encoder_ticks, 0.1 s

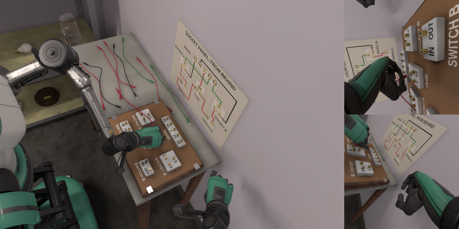R joints 80 67 -52 80 112 -58 -42, 639 -336 115, 23 22 -95, 67 67 32, 5, tips 18 32 106, 18 62 108, 6 43 74, -10 40 66, -22 40 59. L joints 127 0 -114 95 52 -83 51, 575 -52 84, 46 63 -63, -82 58 -1, 0, tips 18 -37 106, 19 -54 108, 6 -45 63, -10 -42 56, -22 -42 51. Torso joints 152. Base. Camera 332 -466 900, 35 46 -82, 87 -48 10
2956,2806,1454,2957,3326,1383,1569,5,18,32,106,18,62,108,6,43,74,-10,40,66,-22,40,59,3496,2045,748,3130,2641,1105,2623,0,18,-37,106,19,-54,108,6,-45,63,-10,-42,56,-22,-42,51,152,0,0,2048

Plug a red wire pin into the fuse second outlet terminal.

2956,2806,1454,2958,3326,1383,1569,5,17,33,106,18,62,108,6,44,74,-10,41,66,-21,40,59,3491,2041,745,3130,2637,1104,2629,0,18,-41,103,20,-48,104,6,-44,63,-10,-43,56,-22,-42,51,152,0,0,2048
